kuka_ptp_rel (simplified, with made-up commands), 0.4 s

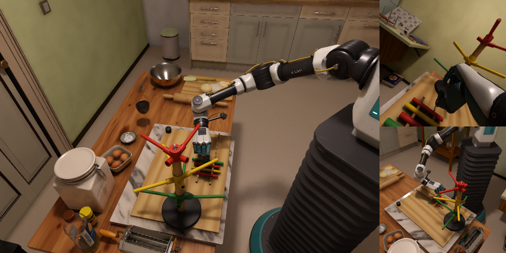R joints -3 56 71 132 -70 -94, 375 -407 888, 26 49 -83, 51 66 55, 11, tips 18 29 106, 18 65 108, 7 44 74, -10 40 66, -22 39 59. Torso joints 432. Base. Camera 802 108 1712, -40 -61 -69, -82 58 -3

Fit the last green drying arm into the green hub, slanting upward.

PTP_REL {A1 -11.27, A2 2.06, A3 3.71, A4 -0.64, A5 15.43, A6 -2.39}
GRIP(11.0)
